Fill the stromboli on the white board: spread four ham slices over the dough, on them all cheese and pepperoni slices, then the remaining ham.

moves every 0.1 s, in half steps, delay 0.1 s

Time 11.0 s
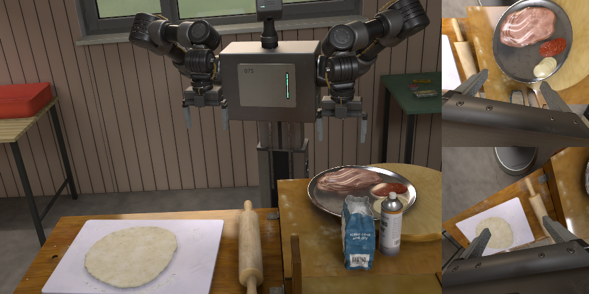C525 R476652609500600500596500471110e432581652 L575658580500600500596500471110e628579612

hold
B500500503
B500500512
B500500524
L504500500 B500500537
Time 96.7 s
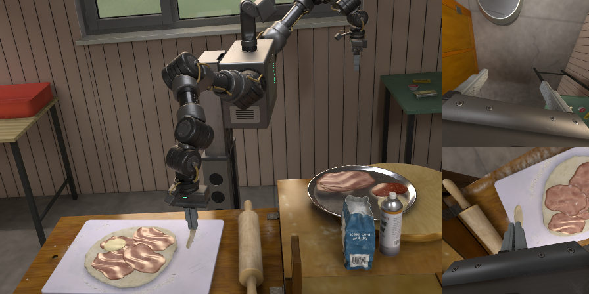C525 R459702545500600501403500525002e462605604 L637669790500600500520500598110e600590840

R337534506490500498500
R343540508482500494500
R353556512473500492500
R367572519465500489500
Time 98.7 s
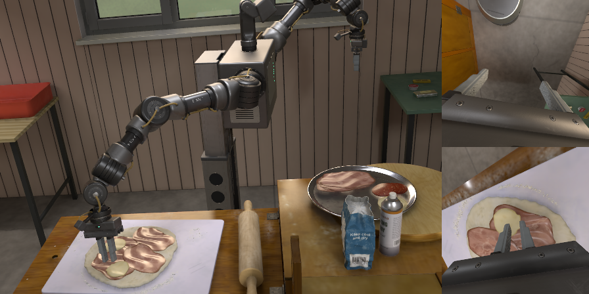C525 R395730553508596472404515523019e431641620 L637669790500600500520500598110e600590840

R613422506535500511500e558392458
R640434508535498511500
R659448511529494507500
R663450511519490505500
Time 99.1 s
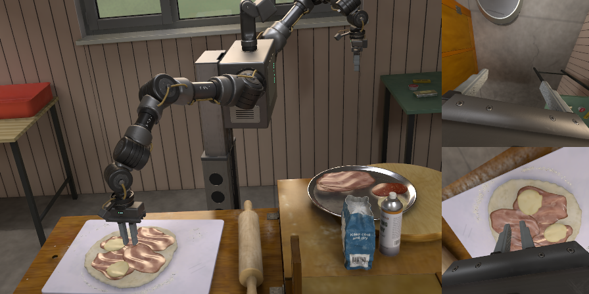C525 R416716554501600493403502524019e441621614 L637669790500600500520500598110e600590840

R663452511510486502500
R663452511504482500500
R663454511502478499500
R663456511501476497500
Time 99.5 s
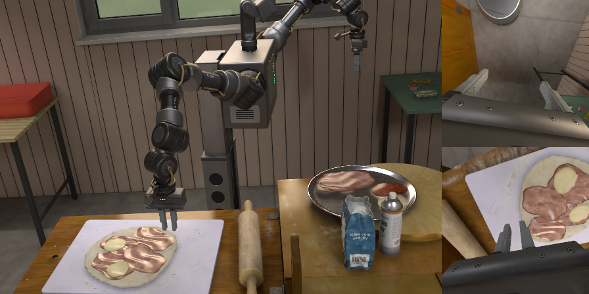C525 R447707556499600500401499515019e451606612 L637669790500600500520500598110e600590840

R665460510501472497500e541462494
R666462512501470497500
R668466511499468498500
R667470514499468498500
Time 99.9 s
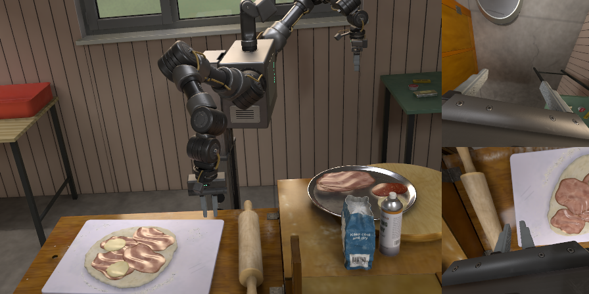C525 R478700558499600500400499496019e460597610 L637669790500600500520500598110e600590840

R669474515499466498500
R669478515501466497500
R669482515502466499500
R667486516502468499500
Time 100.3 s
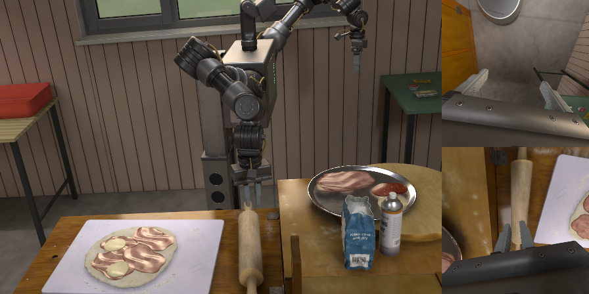C525 R510695561499600499403499474019e473594605 L637669790500600500520500598110e600590840

R668488518501468497500
R668492518499470498500
R667496520499472498500
R669500519499476498500
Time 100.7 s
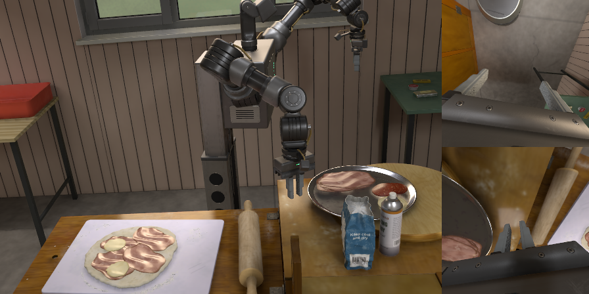C525 R542693564499600500411499455019e492595597 L637669790500600500520500598110e600590840

R669502519501478497500e643504494
R668504518499482498500e650500510
R669504519499486498500
R665506521499492498500
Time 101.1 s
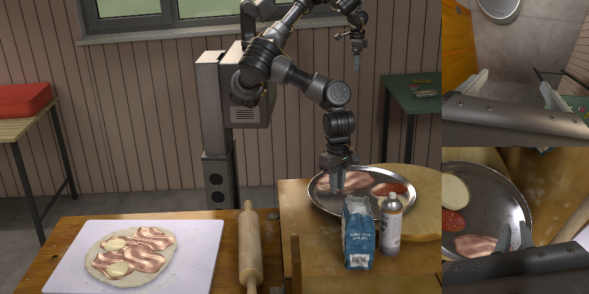C525 R574694568499600500418499443019e519596595 L637669790500600500520500598110e600590840

R651508518498496501500
R633516515496498502500
R614528512494498502500
R600538510494500502500
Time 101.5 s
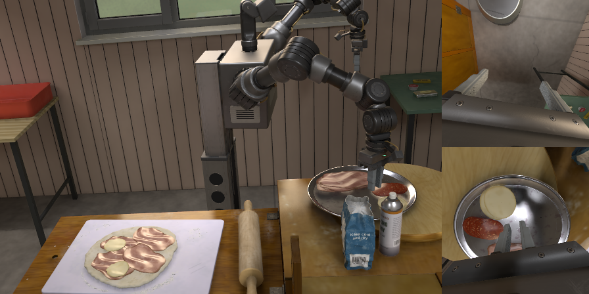C525 R601697572497600499419497441019e548600602 L637669790500600500520500598110e600590840

R577536507495500504500
R552528504495500504500
R527516502
hold
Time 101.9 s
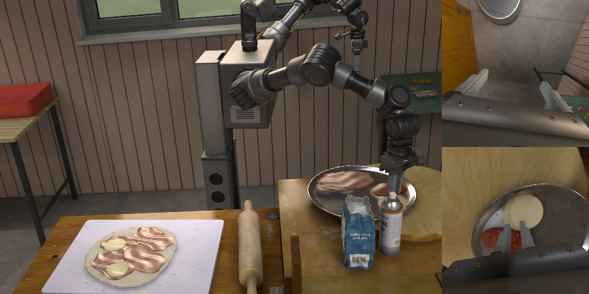C525 R615704574494600496420493441019e565608608 L637669790500600500520500598110e600590840

hold
hold
hold
R502500499
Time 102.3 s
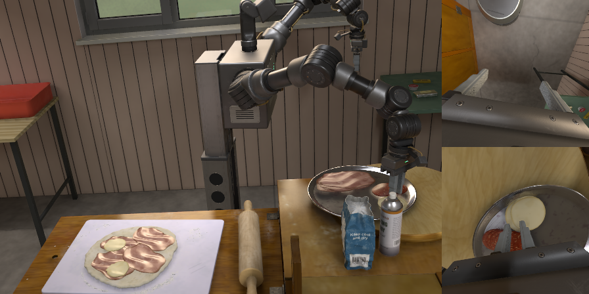C525 R615704574494600496420493441019e566609609 L637669790500600500520500598110e600590840

R505502496
R506504493
R505506491
R506506493499500498500
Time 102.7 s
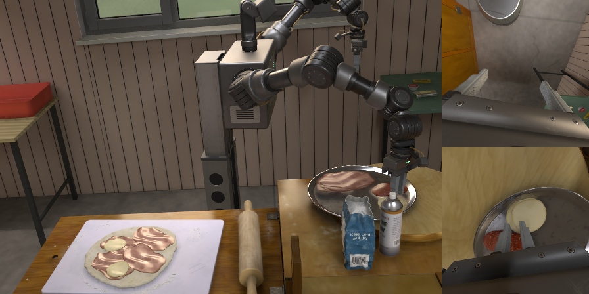C525 R616704573494600496420493441019e567610609 L637669790500600500520500598110e600590840

R506508493
R505508496
R501510497
R500512500
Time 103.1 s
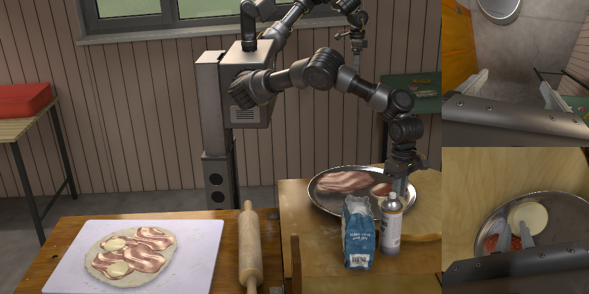C525 R617706572495600495420493441019e568612609 L637669790500600500520500598110e600590840

R500512500
R500512500
R500510500
R500500500
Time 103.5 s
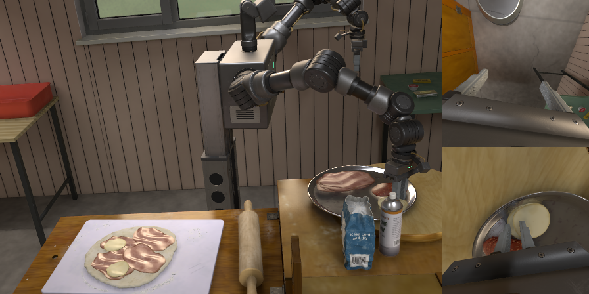C525 R617708572495600495420493441019e568613608 L637669790500600500520500598110e600590840

hold
hold
hold
hold
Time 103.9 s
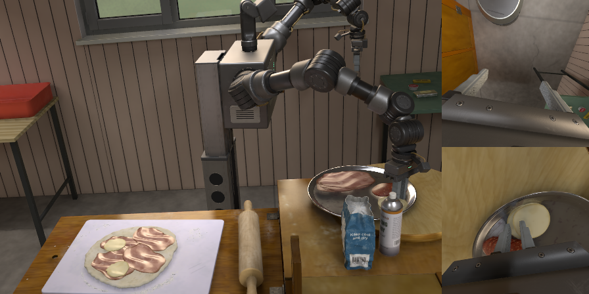C525 R617708572495600495420493441019e568613608 L637669790500600500520500598110e600590840

hold
R500504500
R499506498
R494506496
R488506492500500500481
R488506492
hold
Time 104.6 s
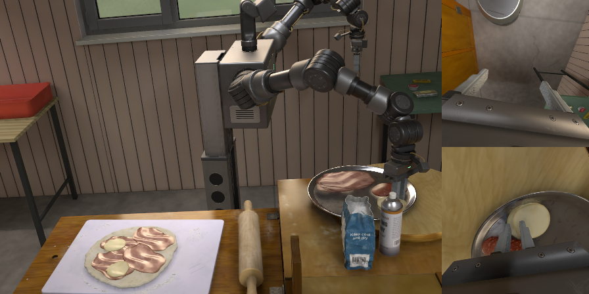C525 R617708571495600495420493441018e568613608 L637669790500600500520500598110e600590840

hold
hold
hold
R499506498
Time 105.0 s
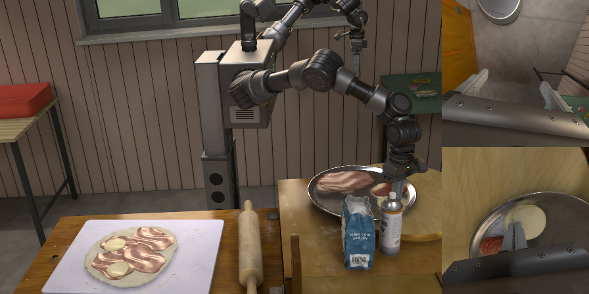C525 R616708571495600495420493441002e567613607 L637669790500600500520500598110e600590840

R499496498
R499486498
R499474498
R498468501
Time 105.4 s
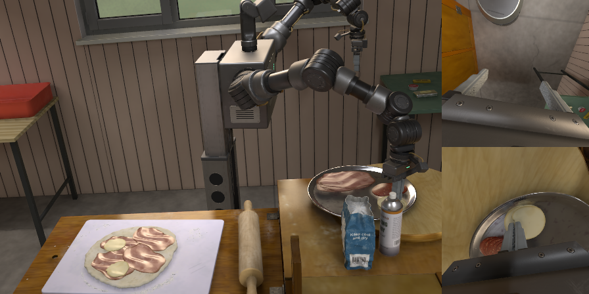C525 R616707571495600495420493441002e567612607 L637669790500600500520500598110e600590840

R498474501
hold
hold
hold
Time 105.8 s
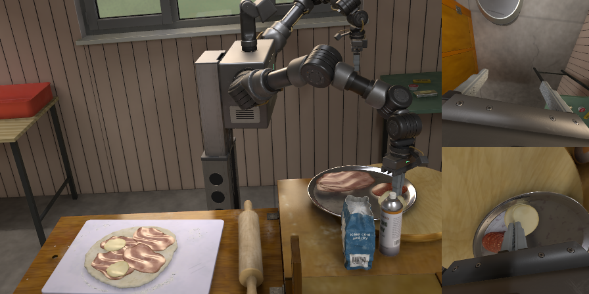C525 R615702571495600495420493441002e566609608 L637669790500600500520500598110e600590840

hold
hold
hold
R496482500502500499500
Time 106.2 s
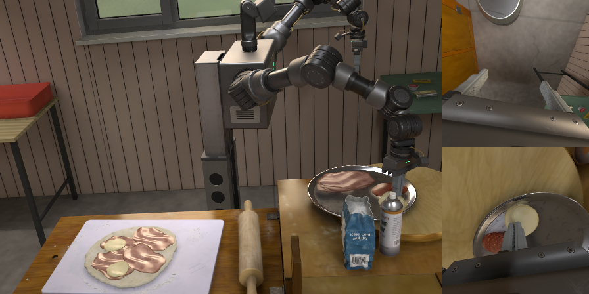C525 R615703570495600495420493441002e566609608 L637669790500600500520500598110e600590840

R489460500503500497500
R475424498505500496500
R455402497506500493500
R419408493506502493500
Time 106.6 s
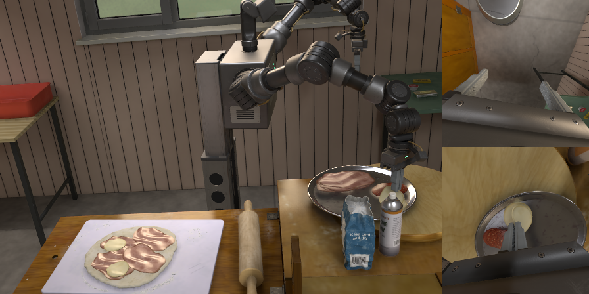C525 R614696570496600497419495441002e562605608 L637669790500600500520500598110e600590840

R382436489505506496500
R355476486504512498500
R345502483503520501500
R342518487501528502500
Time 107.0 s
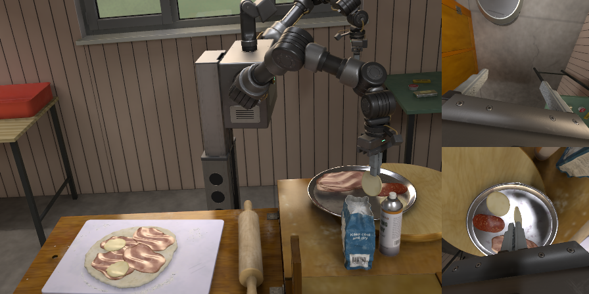C525 R594682568501600499417500444002e541593603 L637669790500600500520500598110e600590840

R344520490501534502500
R342520496501538502500
R341520498501542502500
R340522501499544503500
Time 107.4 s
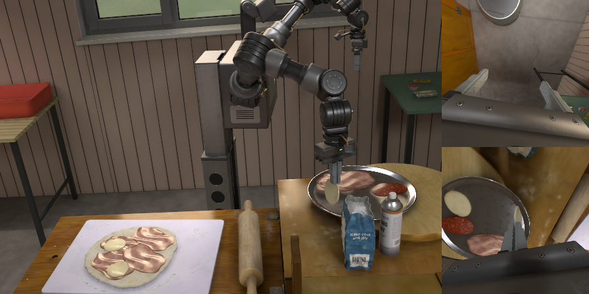C525 R564686566501600500408501462002e512593597 L637669790500600500520500598110e600590840

R340524503499544503500
R340526507501544502500
R342524511501544502500
R341524513501544502500
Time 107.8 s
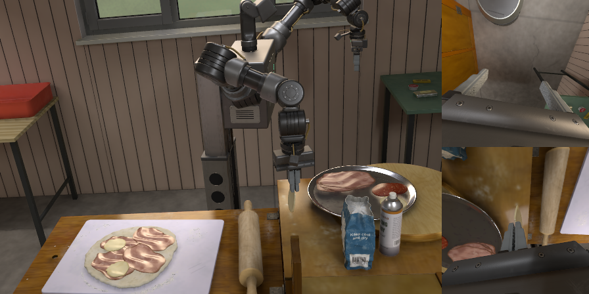C525 R534690566501600500401501489002e485597598 L637669790500600500520500598110e600590840

R341524515499540503500
R341526520499534503500
R343528523499528503500
R344528527500520500500
